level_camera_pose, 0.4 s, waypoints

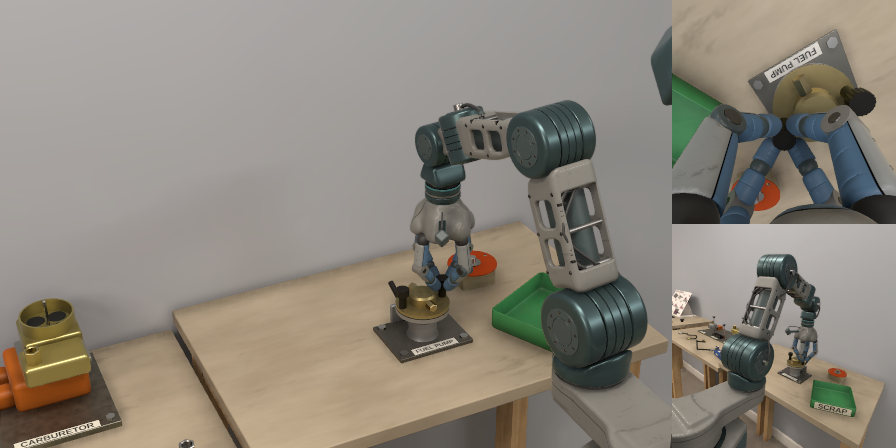R 147 1030 1667, 0 100 0, -64 0 77, 16, tips 0 -16 156, 17 0 157, 0 19 157, -18 0 156. Base. Camera 1142, -2 48 88, 100 4 0
R537758667500600500436500577016t500500500i500500500m500500500r500500500 B500500500

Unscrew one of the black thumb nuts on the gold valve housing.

R537757668500600500400500500001t500529480i456500463m500457465r543500466
